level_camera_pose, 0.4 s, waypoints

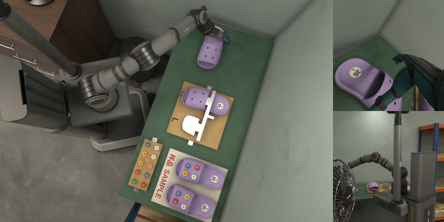R 241 1134 537, 2 100 8, 94 1 -33, 81, tips 13 -28 93, 18 106 93, 4 107 94. Base. Camera 1236, 0 99 15, 100 0 0
R560783384502600508594501467081t500500500i500500500m500500500 B500500500

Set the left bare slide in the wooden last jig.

R562804387503599511597500475081t501500500m500499500
